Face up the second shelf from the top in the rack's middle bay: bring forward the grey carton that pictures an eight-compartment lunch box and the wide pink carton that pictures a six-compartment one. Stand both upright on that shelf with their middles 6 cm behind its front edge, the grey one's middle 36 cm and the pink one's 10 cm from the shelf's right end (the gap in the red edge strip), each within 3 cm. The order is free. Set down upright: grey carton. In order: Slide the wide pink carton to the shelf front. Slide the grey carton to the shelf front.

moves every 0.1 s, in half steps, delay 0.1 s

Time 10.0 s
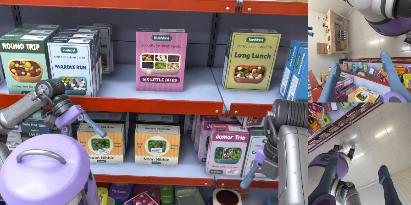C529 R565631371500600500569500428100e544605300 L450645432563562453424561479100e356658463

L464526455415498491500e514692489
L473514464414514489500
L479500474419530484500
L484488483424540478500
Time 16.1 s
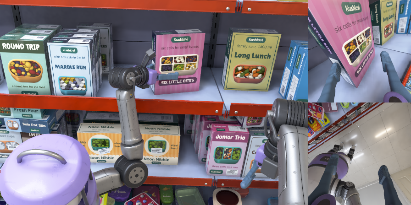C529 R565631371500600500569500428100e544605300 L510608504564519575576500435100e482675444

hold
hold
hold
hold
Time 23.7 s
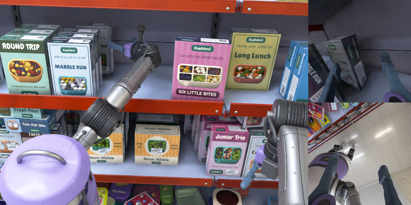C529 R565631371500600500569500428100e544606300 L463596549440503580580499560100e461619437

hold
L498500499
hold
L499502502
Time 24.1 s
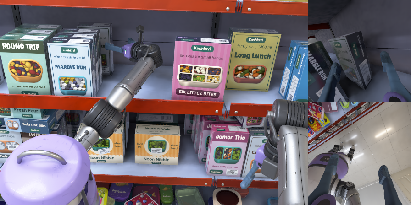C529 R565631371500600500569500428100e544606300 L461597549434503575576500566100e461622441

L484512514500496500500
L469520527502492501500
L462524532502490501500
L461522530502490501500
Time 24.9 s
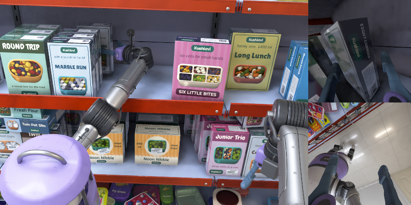C529 R565631371500600500569500428100e544606300 L448603557427502568568500573100e458626450

L478500513
L483500512
L490498506
hold
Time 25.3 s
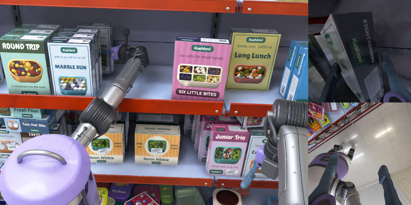C529 R565631371500600500569500428100e544606300 L444603560426502567567500574100e455627453

L500500500
L500500500500498500489
L500500500
hold
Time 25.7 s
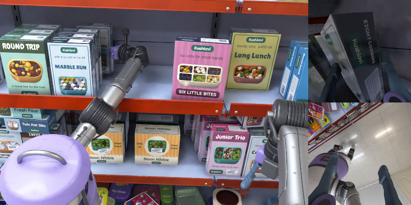C529 R565631371500600500569500428100e544606300 L444603560425502566566500575100e455628454

hold
hold
L500500500500502500497
hold
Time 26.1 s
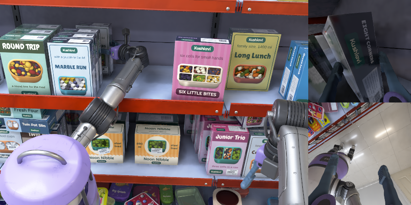C529 R565631371500600500569500428100e544606300 L444603560425502566566500575089e455628454

L500500500500500500500
hold
hold
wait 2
L500500500500500500490
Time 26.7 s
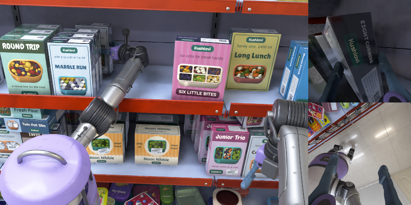C529 R565631371500600500569500428100e544606300 L444603560425502566566500575087e455628454

L500500500500500500490
L500500500500500500490
L500500500500500500490
L500500500500500500490
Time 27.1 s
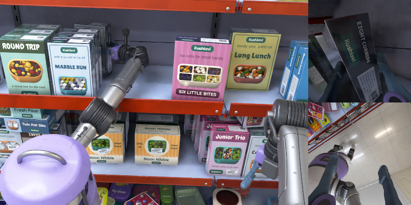C529 R565631371500600500569500428100e544606300 L444603560425502566566500575078e455628454

L499500502500500500490
L499500502500500500490
L512500495500504500490
L529498486500508500490
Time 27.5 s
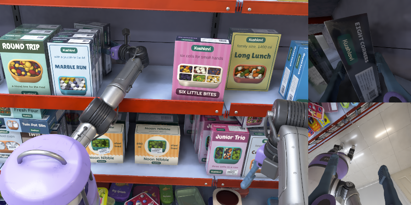C529 R565631371500600500569500428100e544606300 L444603560425502566566500575072e455628454

L545498478500512500500
L551498474500512500500
L551498474500512500500
L553498475502512501500
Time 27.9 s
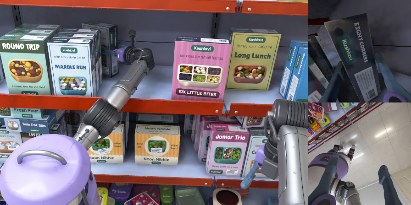C529 R565631371500600500569500428100e544606300 L453603556431503572572500569071e459625446

L556498472502512501490
L557498470500514500500
L553498466500516500500
L546498462502518501500
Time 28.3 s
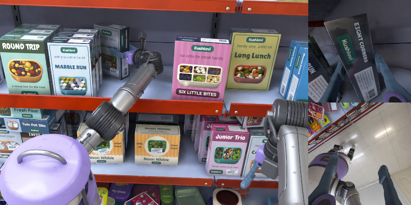C529 R565631371500600500569500428100e544606300 L466603550439503579579500561070e464623438

L538496459502520501500
L531498460500520500500
L521498472499514502500
hold
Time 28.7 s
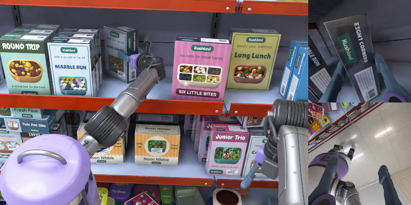C529 R565631371500600500569500428100e544606300 L474603541452503588588500548070e466618424

L500498500502500501500
hold
hold
R501504498 L501496498
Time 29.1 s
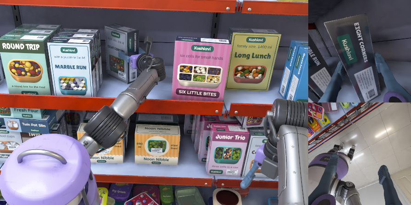C529 R565631371500600500569500428100e544606300 L474603541453503588588500548070e466617421

R500510500e500510500 Le498510504
R500520500e499522502 Le494518508
R500526500e499530502 Le490524511
R501530498e500532500 Le489528513
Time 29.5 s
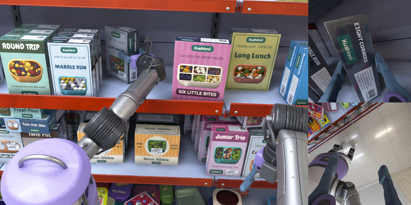C529 R565634371500600500569500428100e544608300 L474603541452503588588500548070e466619422

R499534497e500534500 Le490530515
R498534499e500534500 Le490532515
R500530500e499532502 Le490530515
R500526500e499526502 Le494526513
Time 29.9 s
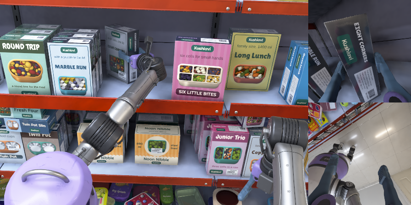C529 R565642371500600500569500428100e544615300 L474603541452503588588500548070e463625426

R501518498e500518500
R501508498
hold
hold
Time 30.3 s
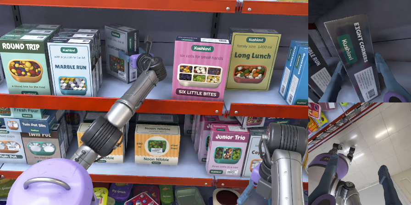C529 R565645371500600500569500428100e544620300 L474603541452503588588500548070e462630428

R498502499
hold
hold
L505498480
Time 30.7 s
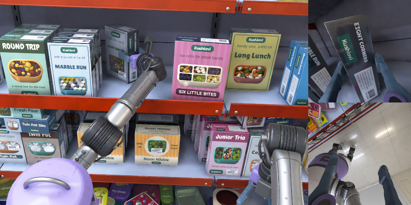C529 R565645371500600500569500428100e544619300 L474603541452503588588500548070e462629428

L516498454502498501500
L519496436502496501500
L516496432500494500500
L507498436499488502500e503496468
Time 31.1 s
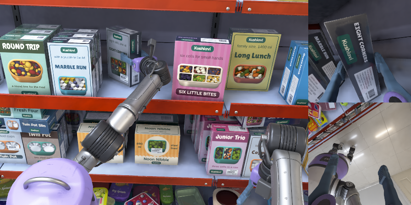C529 R565645371500600500569500428100e544619300 L477603531451502587587500549070e464628420

L501500440501478503500e499498488
L499498444502472501500e504504504
L499498444502470501500e509510513
L498500441502468501500e515518519
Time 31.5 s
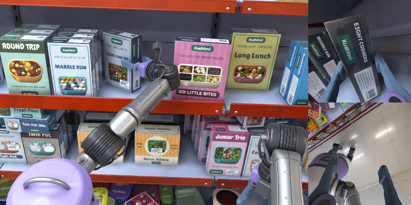C529 R565645371500600500569500428100e544619300 L478603518437502577577500563070e465628416

L498498441502466501500e520524523
L501498445500470500500e518522522
L503500450500476500500e513520518
L506500452502480501500e511518514
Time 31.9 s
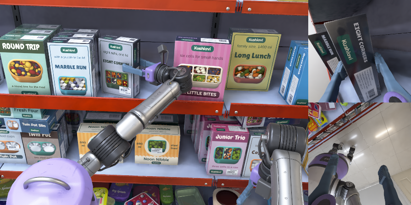C529 R565645371500600500569500428100e544619300 L479603505421503561561500579070e468632421

L512500457501484503500e511518514
L518500464501490503500
L521502472502494501500
L516500481
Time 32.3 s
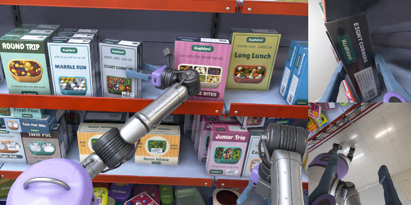C529 R565645371500600500569500428100e544619300 L482603496415502553553500585070e471636423

L507502495499498502525
hold
hold
L500500500
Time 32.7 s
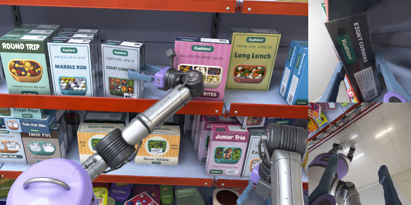C529 R565645371500600500569500428100e544619300 L483603494414502552552500586082e472638425

hold
hold
hold
L512500504501502503505
L522500504502504505500
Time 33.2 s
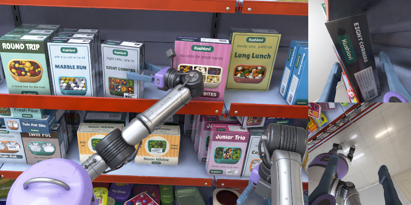C529 R565645371500600500569500428100e544620300 L483603494414502552552500586095e472638425

L517500502497506501500
L504496493493510492500
L488488479484518474500e485466468
L482482464474524458500e472458475
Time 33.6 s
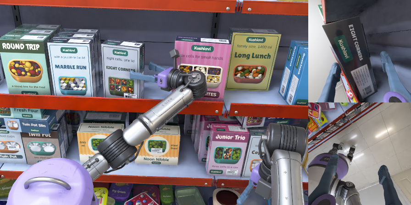C529 R565645372500600500569500428100e544620300 L486603495417503556556501583100e472640427

L481476457469528455500e461452479
L485472454469532458500e457448474
L500466451484534470500e461452449
L519462449500534478500
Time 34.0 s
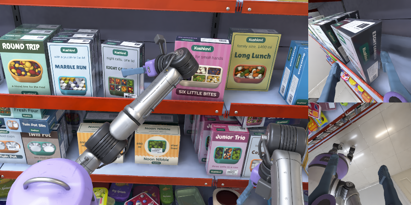C529 R565645371500600500569500428100e544619300 L483598486437540567572497569100e465629421

L539460448506534479500
L549462455508530479500
R501500503 L533478478506518487500
L513496497503506495500
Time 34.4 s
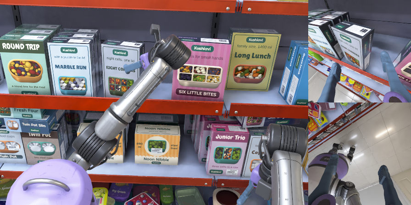C529 R565645371500600500569500428100e544620300 L490589474463546581585482549100e461624413

hold
hold
hold
L501500503
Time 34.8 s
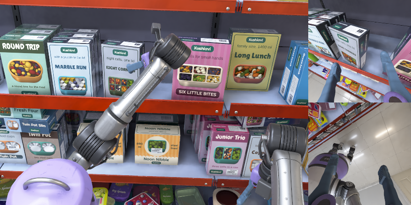C529 R565645371500600500569500428100e544620300 L492588474467546582586479547100e461624413

hold
hold
hold
hold
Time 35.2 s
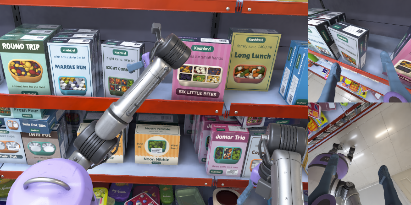C529 R565645371500600500569500428100e544620300 L492589474466546582586479547100e461624413

hold
hold
hold
hold
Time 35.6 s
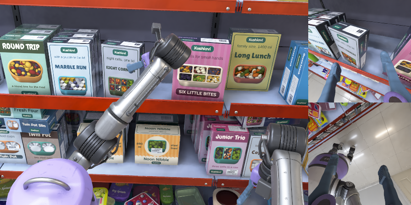C529 R565645371500600500569500428100e544620300 L492589474466546582586479547100e461624413

hold
hold
hold
hold
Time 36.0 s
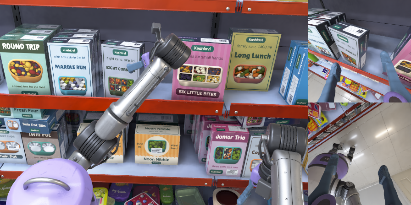C529 R565645371500600500569500428100e544620300 L492588474466546582586479547100e461624413

done
